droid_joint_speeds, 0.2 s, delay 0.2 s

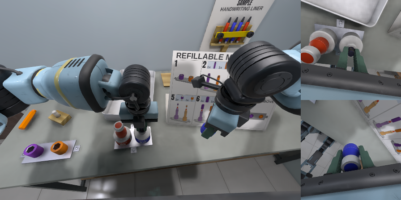R joints 126 49 -82 134 100 -96 -148, 368 -185 929, 1 -1 -100, 80 -60 1, 39. L joints 120 19 -90 112 -91 90 -87, 413 24 863, -1 -1 -100, 0 -100 1, 15. Torso joints 345. Base. Camera 213 -3 1243, 66 -2 -75, -3 -100 0

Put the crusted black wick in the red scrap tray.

[-0.02, 0.00, -0.02, 0.00, -0.03, 0.01, 0.00, 0.73, 0.28, -0.01, 0.17, -0.06, 0.35, 0.15, -0.03, 0.91, 0.009, 0.000, 0.000, 0.00]
